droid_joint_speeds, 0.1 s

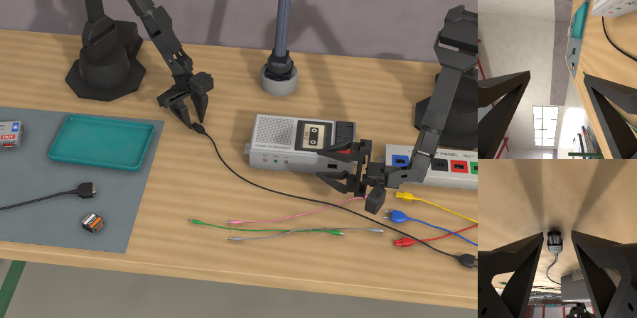R joints 66 -2 141 -17 18 28, 209 -180 15, 24 33 -91, -81 59 0, 34. L joints 17 25 116 105 78 -51, 423 162 137, 5 -100 -1, -3 1 -100, 66. Camera 1670 236 1368, -70 -14 -70, -20 98 0

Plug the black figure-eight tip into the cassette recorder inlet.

[0.00, 0.00, 0.00, 0.02, -0.01, 0.00, 0.53, 0.00, 0.00, 0.00, 0.00, 0.00, 0.00, 0.00]
